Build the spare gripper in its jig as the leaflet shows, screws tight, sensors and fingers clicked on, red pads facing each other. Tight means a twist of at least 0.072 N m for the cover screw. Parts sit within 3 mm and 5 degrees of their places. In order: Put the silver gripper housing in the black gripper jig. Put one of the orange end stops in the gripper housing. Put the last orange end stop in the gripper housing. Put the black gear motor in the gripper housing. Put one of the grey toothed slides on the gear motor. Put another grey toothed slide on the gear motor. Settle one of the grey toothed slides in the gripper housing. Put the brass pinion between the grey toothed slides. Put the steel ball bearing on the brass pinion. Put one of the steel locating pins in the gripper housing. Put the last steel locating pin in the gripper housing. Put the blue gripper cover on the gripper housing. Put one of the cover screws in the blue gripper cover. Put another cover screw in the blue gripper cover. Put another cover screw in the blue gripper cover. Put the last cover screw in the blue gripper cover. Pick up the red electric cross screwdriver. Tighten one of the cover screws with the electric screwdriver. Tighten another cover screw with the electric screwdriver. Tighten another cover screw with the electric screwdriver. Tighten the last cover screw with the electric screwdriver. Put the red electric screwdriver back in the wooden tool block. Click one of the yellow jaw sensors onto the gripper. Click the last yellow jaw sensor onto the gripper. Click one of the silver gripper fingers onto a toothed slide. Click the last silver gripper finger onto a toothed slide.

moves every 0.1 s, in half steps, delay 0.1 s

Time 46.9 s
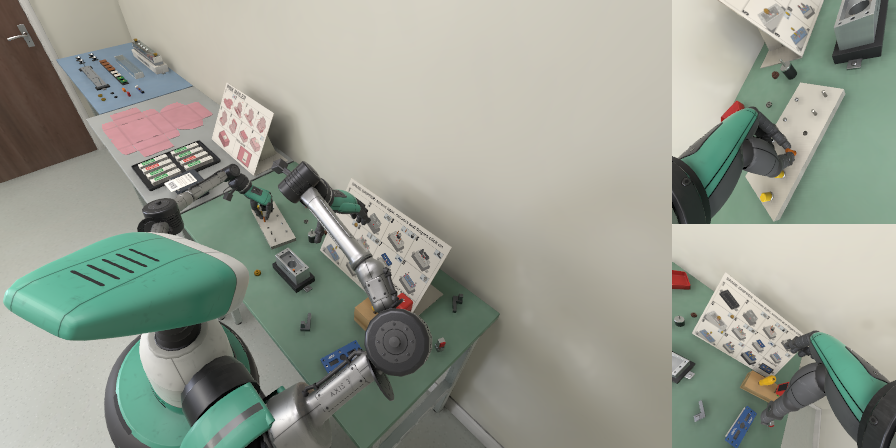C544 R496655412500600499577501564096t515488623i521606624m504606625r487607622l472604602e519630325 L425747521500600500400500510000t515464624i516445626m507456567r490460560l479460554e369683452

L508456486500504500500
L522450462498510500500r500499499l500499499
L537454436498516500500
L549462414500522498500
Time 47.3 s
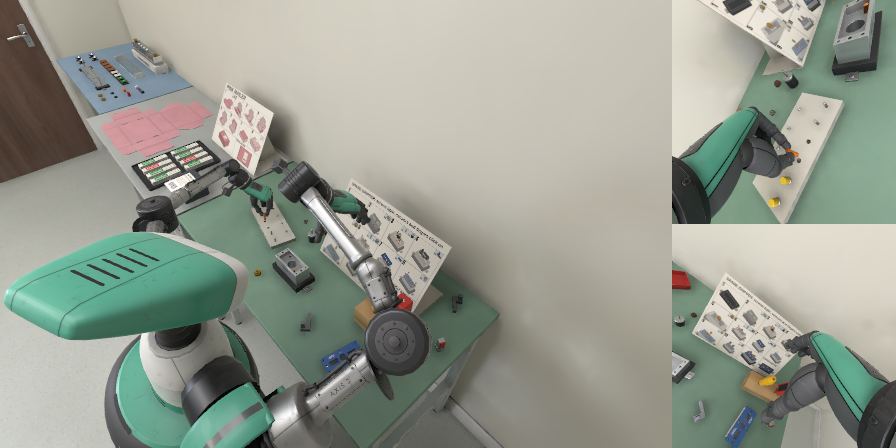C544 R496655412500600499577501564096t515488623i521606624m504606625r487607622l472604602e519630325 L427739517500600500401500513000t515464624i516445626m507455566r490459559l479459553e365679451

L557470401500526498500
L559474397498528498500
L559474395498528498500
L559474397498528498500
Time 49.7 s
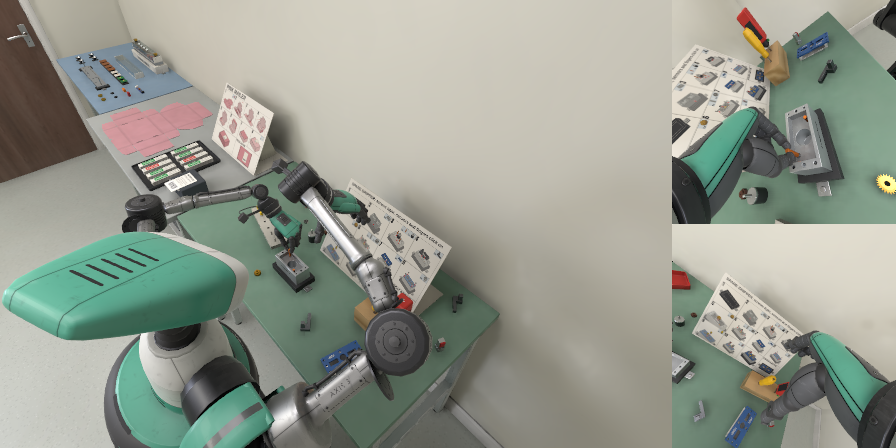C544 R496655412500600499577501564096t515488623i521606624m504606625r487607622l472604602e519630325 L455734465505600497418505557000t515464624i516445626m507455566r490458558l478459553e360677449

hold
hold
L500500500502500500500
L498500502
L498500502502500498500
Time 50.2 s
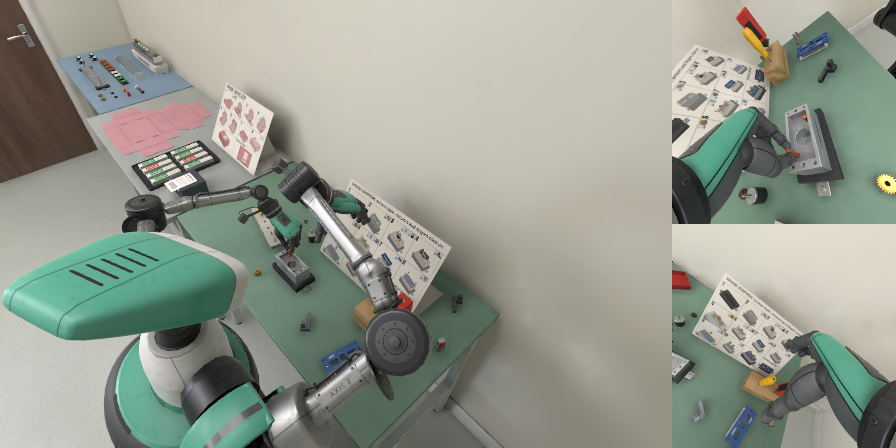C544 R496655412500600499577501564096t515488623i521606624m504606625r487607622l472604602e519630325 L455734466505600498418505557000t515464624i516445626m507455566r490458558l478459553e360677449

L500500500
L500502498
L500504500
L500506500
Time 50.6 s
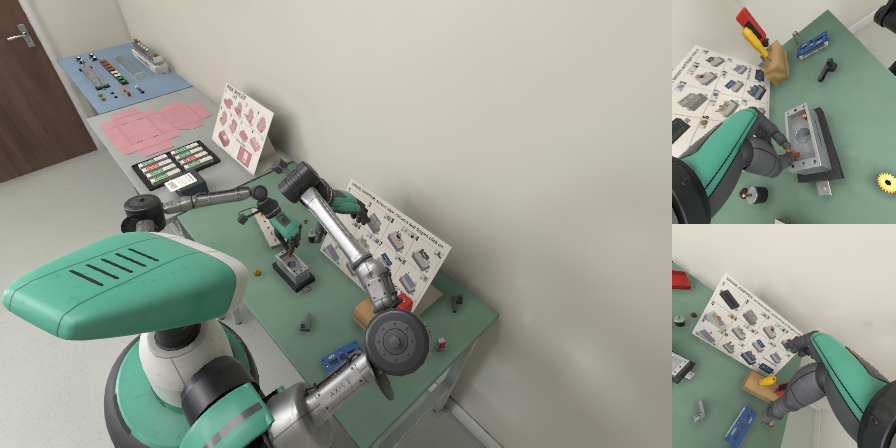C544 R496655412500600499577501564096t515488623i521606624m504606625r487607622l472604602e519630325 L455734466506600499418505557000t515464624i516445626m507455566r490458558l478459553e359677449

hold
L500502500
hold
hold
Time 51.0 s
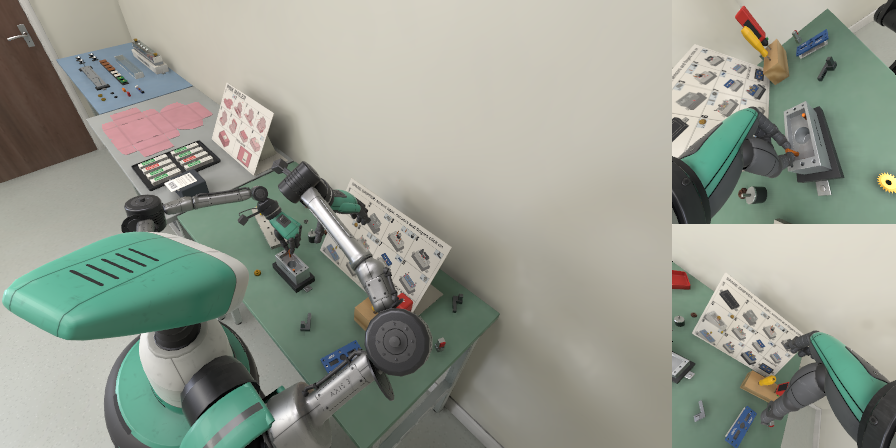C544 R496655412500600499577501564096t515488623i521606624m504606625r487607622l472604602e519630325 L455735466506600499418505557000t515464624i516445626m507455566r490458558l478459553e360677449

hold
L500502500
L500504500
L500506498
hold
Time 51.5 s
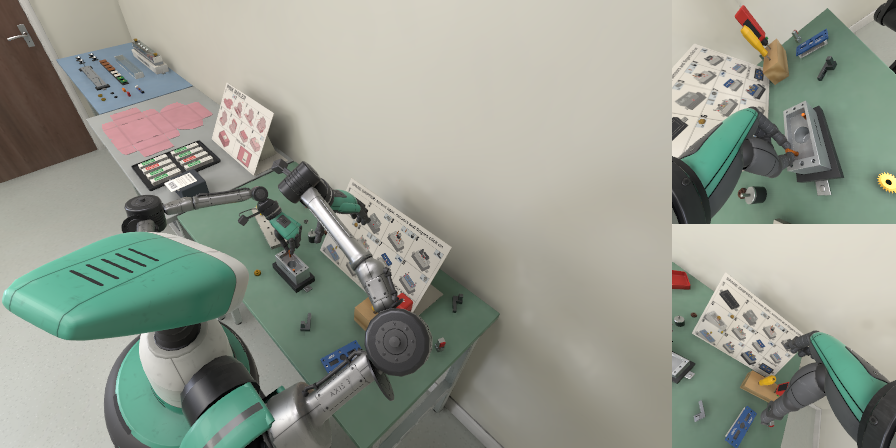C544 R496655412500600499577501564096t515488623i521606624m504606625r487607622l472604602e519630325 L455735466506600498418505557000t515464624i516445626m507455566r490458558l478459553e360677449

hold
hold
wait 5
Lt501496499i501505498
Lt500499500i500501500
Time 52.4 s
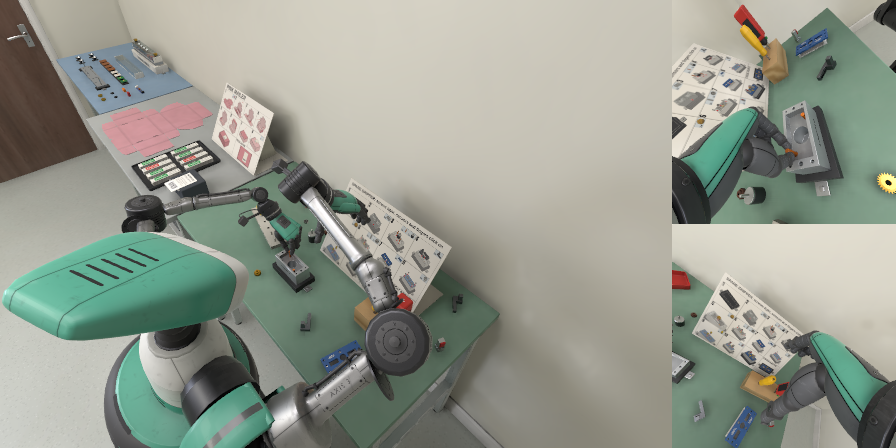C544 R496655412500600499577501564096t515488623i521606624m504606625r487607622l472604602e519630325 L455736466506600498418505557000t515464624i516445626m507455566r490458558l478459553e360677449

Lt500501500i500499500
Lt500501500i500498500
Lt500502500i500498500
Lt500503500i500497500
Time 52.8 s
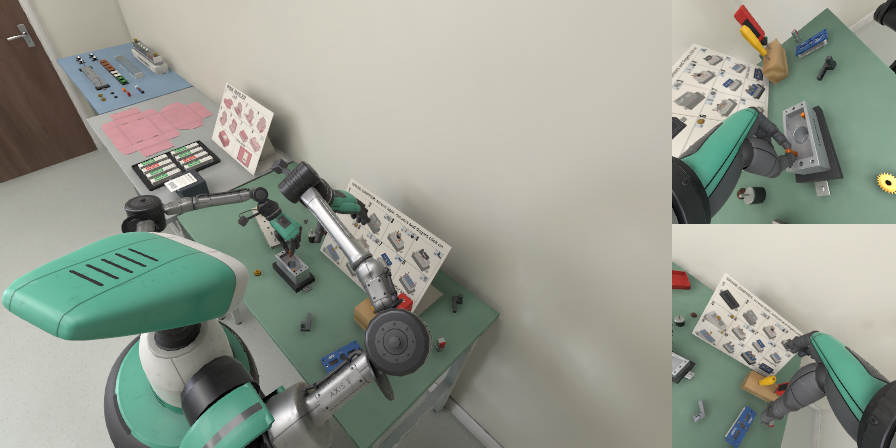C544 R496655412500600499577501564096t515488623i521606624m504606625r487607622l472604602e519630325 L455736466506600499418505557001t515465624i516444626m507455566r490458558l478459553e360677449

Lt500505500i499496500
Lt500506500i499495500
Lt500506500i499497500
Lt500506501i500499500
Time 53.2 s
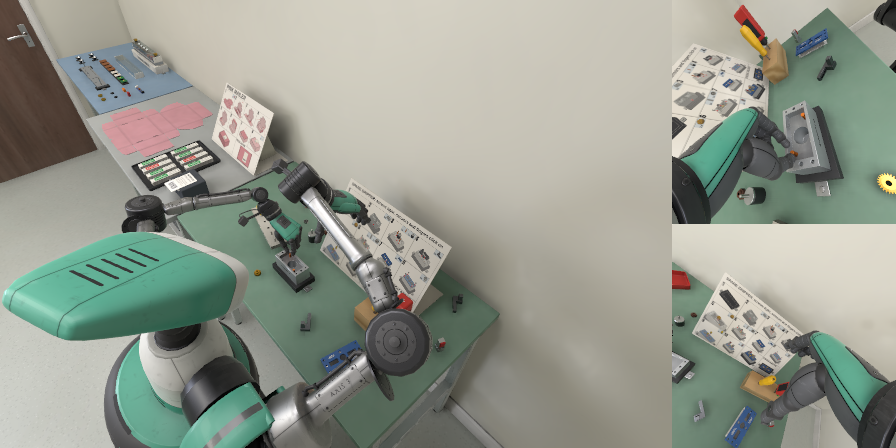C544 R496655412500600499577501564096t515488623i521606624m504606625r487607622l472604602e519630325 L455736466506600498418505557004t515467623i516440626m507455566r490458558l478459553e360677449

L498494502t500506501
L498476502t500506501
L504462510500498500500t500502501i500498500m500500502r500500502l500501501
L520462534500492502500t500497500m500501505r500501504l500501504
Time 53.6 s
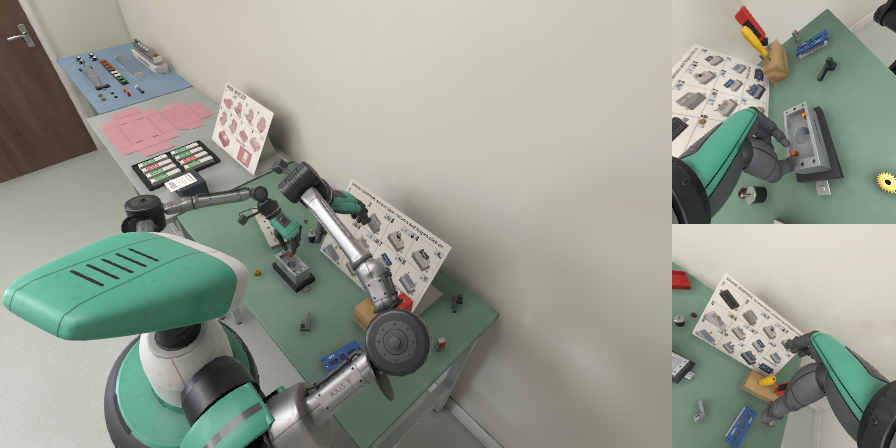C544 R496655412500600499577501564096t515488623i521606624m504606625r487607622l472604602e519630325 L455734466505600498418505557010t515472624i516439626m507455566r490458558l478459553e359677449

L537474562500486504500t500495500r500501504l500501503
L549492586500480504500m500501505r500501505l500500503
L553506595500478506500r500501503
L549510590502478506500r500500502l500500502
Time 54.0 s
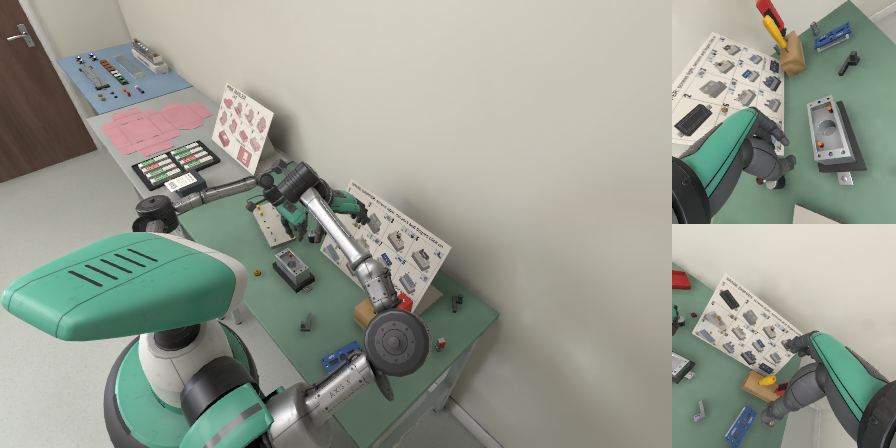C544 R496655412500600499577501564096t515488623i521606624m504606625r487607622l472604602e519630325 L463729481503600498412503547006t516469624i516437626m507457572r490460564l478460556e374682453

L543510578502482504500m499500502r500500502
L533512564504486502500l501501502
L524518546504488502500l501501502
L512526524
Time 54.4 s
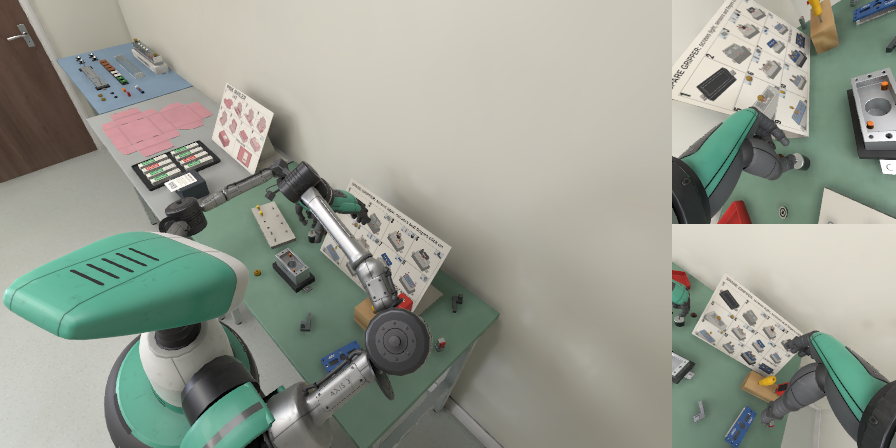C544 R496655412500600499577501564096t515488623i521606624m504606625r487607622l472604602e519630325 L471731495500600499407501537006t516468624i516437626m506457574r490460566l478460558e386684454

L504526508
L500516502
hold
hold
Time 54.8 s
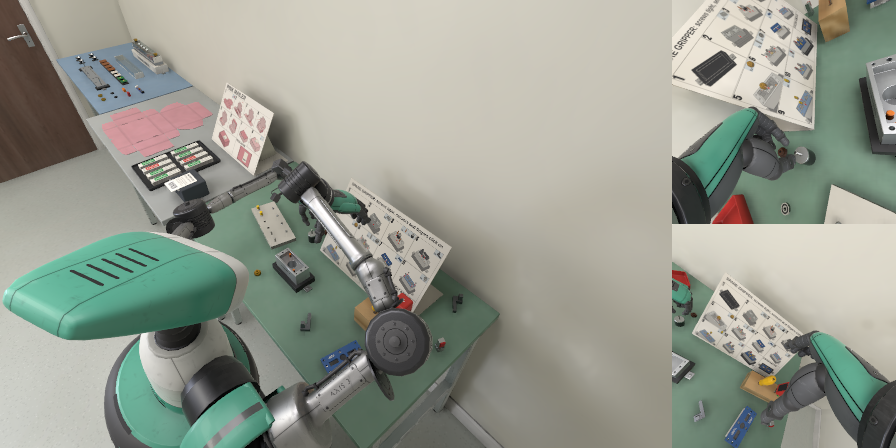C544 R496655412500600499577501564096t515488623i521606624m504606625r487607622l472604602e519630325 L473736498500600500406500534006t516468624i516437626m506457574r490460566l479461560e390686454

hold
hold
L500504500
L498510498e496496500
L500518496
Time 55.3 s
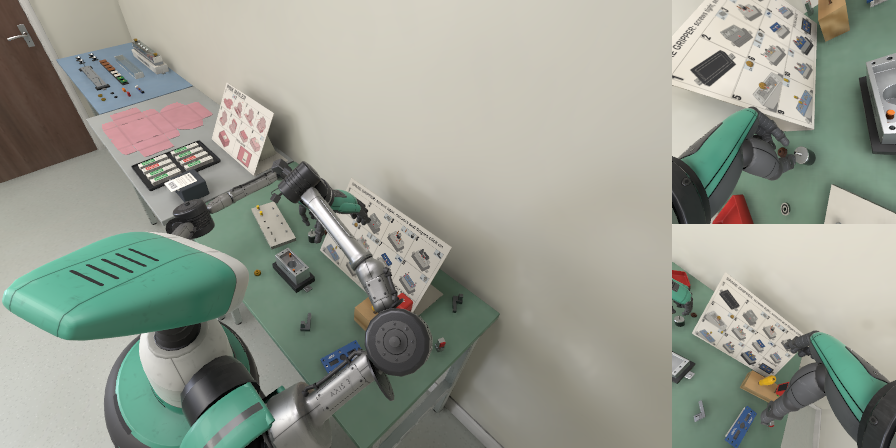C544 R496655412500600499577501564096t515488623i521606624m504606625r487607622l472604602e519630325 L473736498500600500406500534006t515468624i516437626m506457574r490460566l479461560e390686454

L500522500
L500526498
L500520500
L500512500
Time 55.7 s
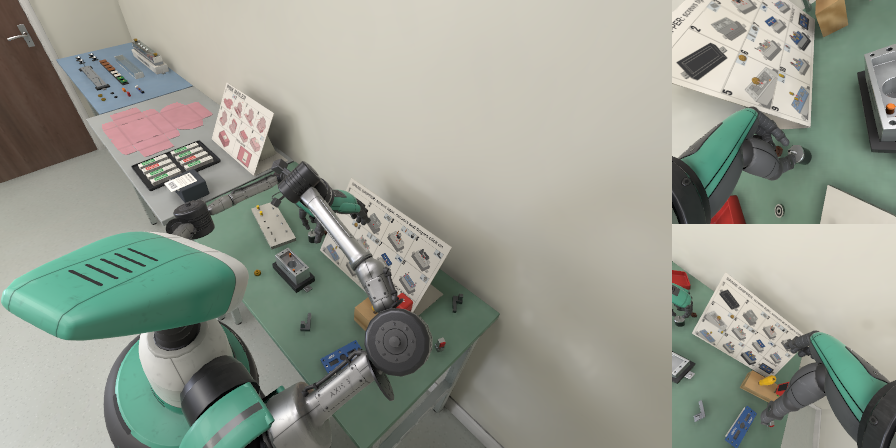C544 R496655412500600499577501564096t515488623i521606624m504606625r487607622l472604602e519630325 L473741498500600500406500534006t516468624i516437626m506457574r490460566l479461560e390687453

hold
hold
Lt500498500i500504500
Lt499496500i500506500
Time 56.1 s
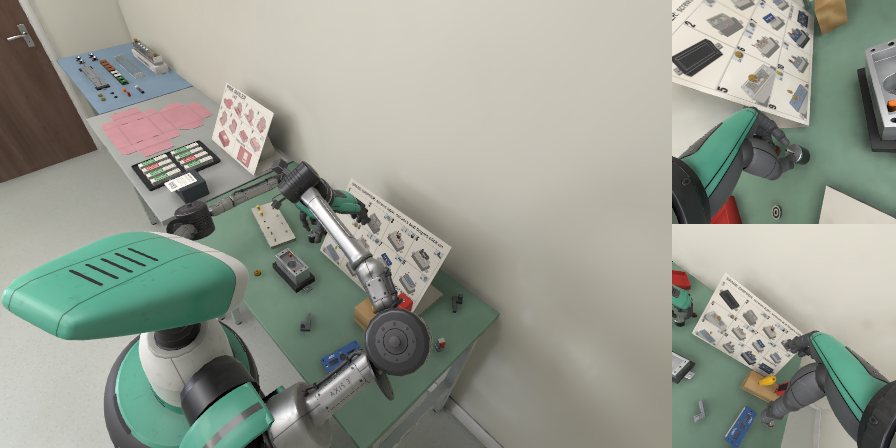C544 R496655412500600499577501564096t515488623i521606624m504606625r487607622l472604602e519630325 L473742498500600500406500534005t516468624i516438626m506457574r490460566l479461560e391687453

Li500506500
Lt500496500i501507500
Lt500496500i501507499
Lt500496500
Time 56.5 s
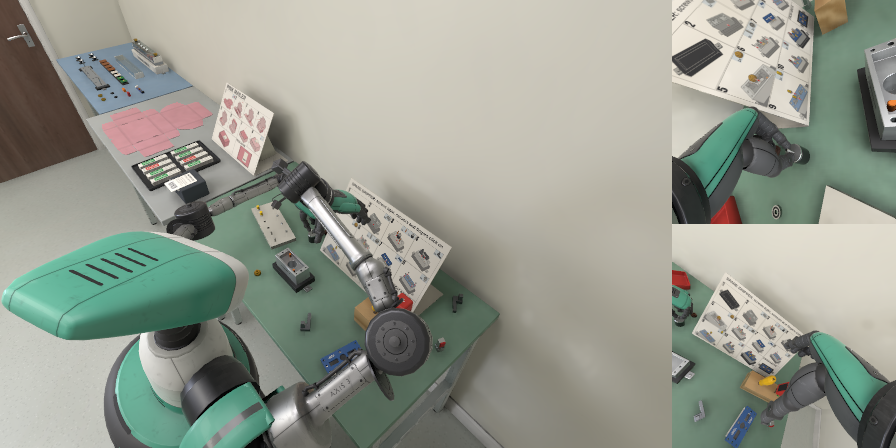C544 R496655412500600499577501564096t515488623i521606624m504606625r487607622l472604602e519630325 L473742498500600500406500534000t515464624i516445626m506457574r490460566l479461560e391687453

Lt500498499
Lt501493497i501508497m500500498r500500498l500500498
Lt501492497i501510497m501500497r500500497
Ll501500497
Lt501491498m500500497r500500497
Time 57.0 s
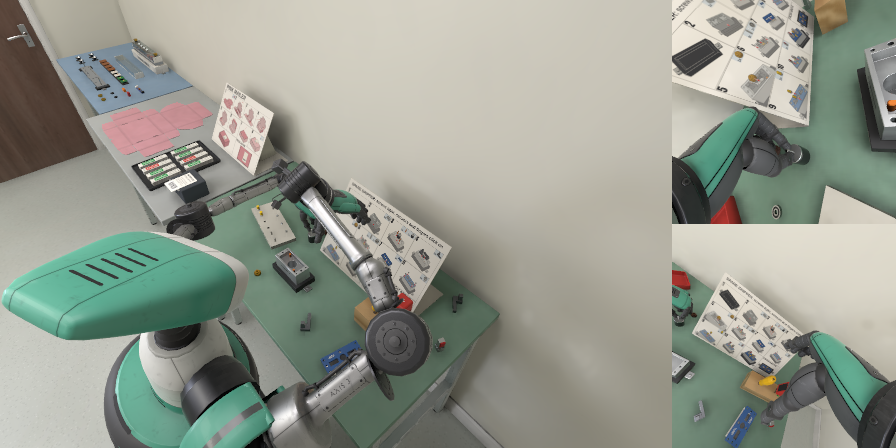C544 R496655412500600499577501564096t515488623i521606624m504606625r487607622l472604602e519630325 L473742498500600500406500534000t515463624i516447626m506457572r490460565l479461558e391687453

Lm500500497r500500497l501499497
Lt501491497m500500497
L498496500m500500497r500500497l500500498
L498480498m500500497r499500497l500500498
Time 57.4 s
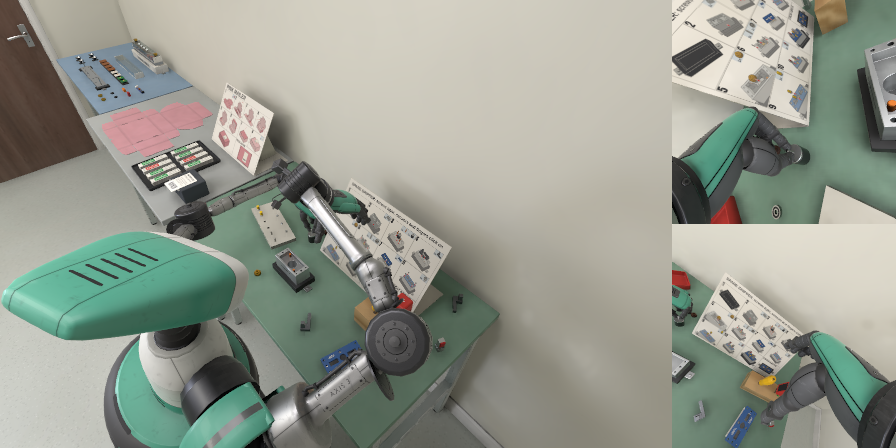C544 R496655412500600499577501564096t515488623i521606624m504606625r487607622l472604602e519630325 L473742498500600500406500534000t515463624i516447626m506457568r491460561l480460555e390687453

L498458494500502500500
L494438480500506500500m500500497r500499497l500499498
L488424460500510500500
L479418440500514498500
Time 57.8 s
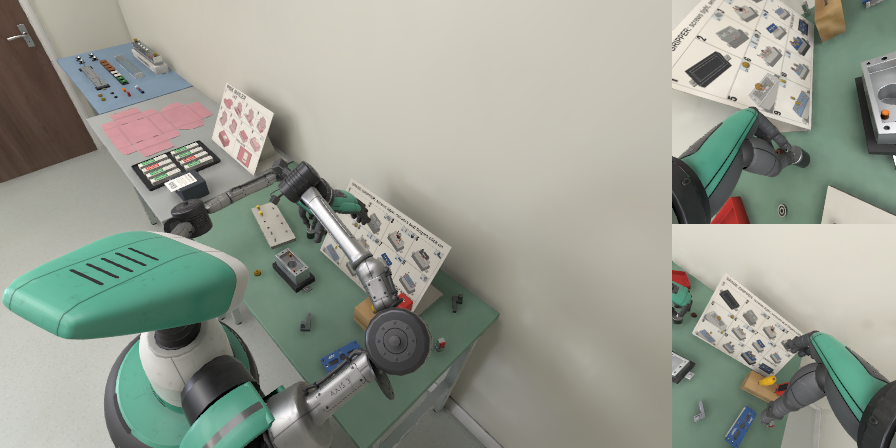C544 R496655412500600499577501564096t515488623i521606624m504606625r487607622l472604602e519630325 L472733495500600500407500537000t515463624i516447626m506457565r490460558l479460552e385684454

L471422424500516498500m500499498r499499499l500499499
L465446408498518500500
L463470398498518500500e430474489
L465488402498516500500m500499500r500498499e436474487
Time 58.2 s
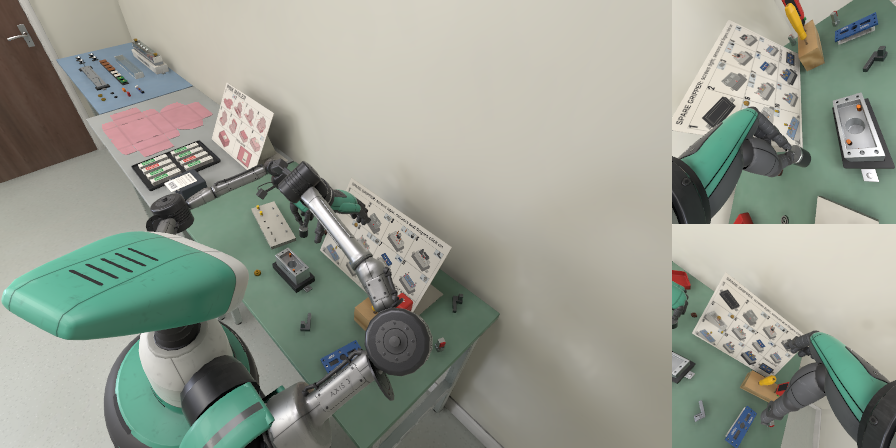C544 R496655412500600499577501564096t515488623i521606624m504606625r487607622l472604602e519630325 L466720481501600501412500547000t515463624i516447626m506456563r490459557l478459551e374680453

L467496412498514500500
L473502428496512500500
L479506442496508500500
L488516466498504500500
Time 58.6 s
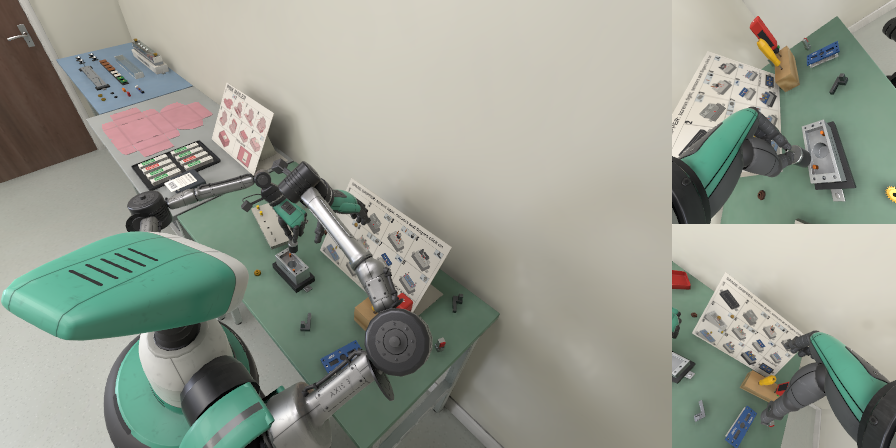C544 R496655412500600499577501564096t515488623i521606624m504606625r487607622l472604602e519630325 L459719460501600500417501556000t515463624i516447626m506455563r490457556l478458551e360674450

L494522484
L498516496
hold
hold
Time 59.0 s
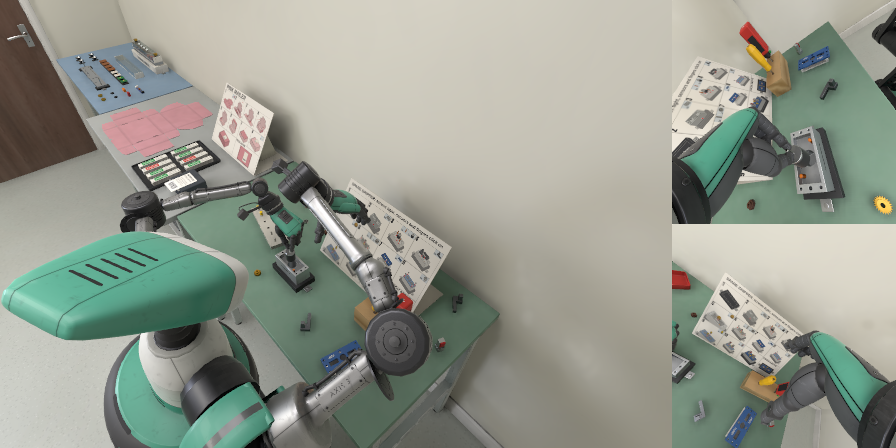C544 R496655412500600499577501564096t515488623i521606624m504606625r487607622l472604602e519630325 L457722457501600500418501557000t515463624i516447626m506455563r490457556l478458551e359674449

L500498498500502500500
hold
hold
L500510500496500494500
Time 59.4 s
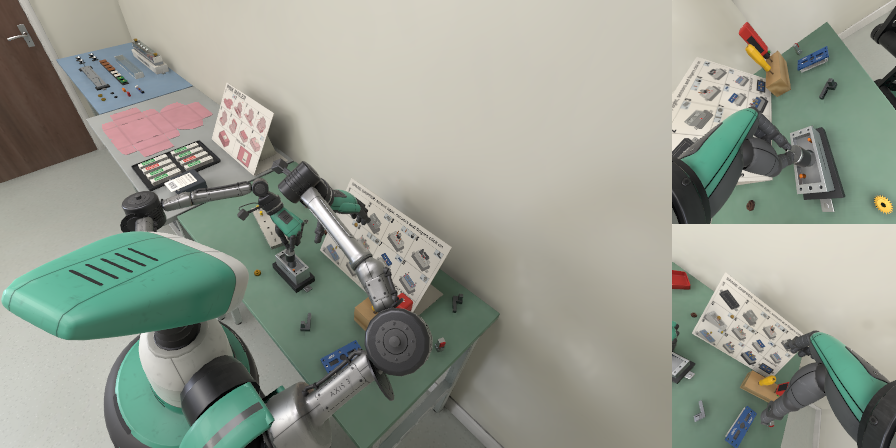C544 R496655412500600499577501564096t515488623i521606624m504606625r487607622l472604602e519630325 L457722457501600500418501558000t515463624i516447626m506455563r490457556l478458551e359675449

L500524500494500490500
L498526500494500492500
L498518500
L500510500
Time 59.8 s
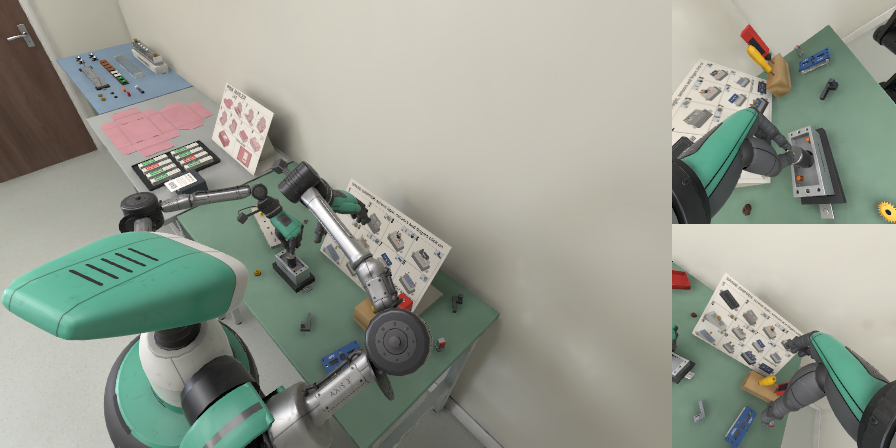C544 R496655412500600499577501564096t515488623i521606624m504606625r487607622l472604602e519630325 L458726457506600496419507558000t515463624i516447626m506455563r490457556l478458551e358675449

hold
hold
hold
L498498498496500498500
